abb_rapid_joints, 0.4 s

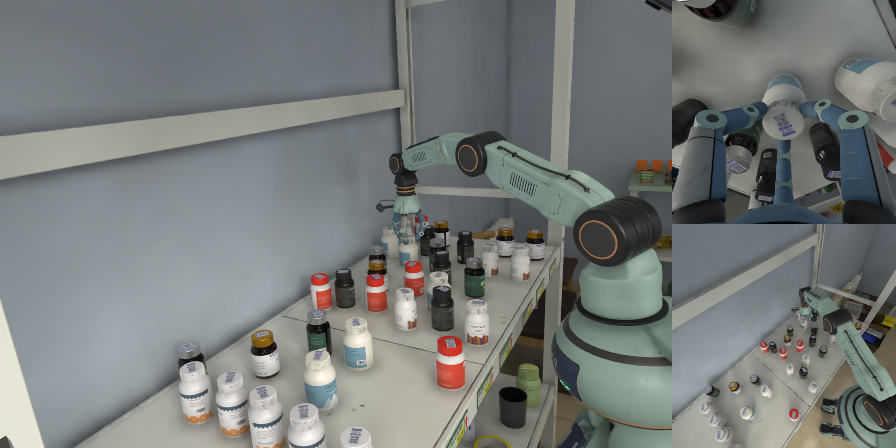R joints 56 60 42 6 75 47, 372 -573 100, 0 0 -100, -25 -97 0, 42, tips 0 -29 146, 25 15 145, -24 14 145. Torso joints 291. Base. Camera 429 973 601, 11 -96 -27, -99 -9 -8
MoveAbsJ [56.4,60.1,41.8,5.9,74.7,46.8], vmax, fine, tool0;
g_MoveTo 41.8;
Set_thumb [0.0,-29.5,145.7];
Set_index [25.2,14.7,145.2];
Set_middle [-24.3,13.8,145.2];
Set_torso [290.8];
Set_base [0.0,0.0,0.0];

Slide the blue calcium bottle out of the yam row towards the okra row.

MoveAbsJ [56.5,59.6,41.1,5.8,75.8,46.9], vmax, fine, tool0;
g_MoveTo 25.6;
Set_thumb [0.0,-10.3,138.2];
Set_index [1.8,1.5,133.9];
Set_middle [-1.8,0.9,133.9];
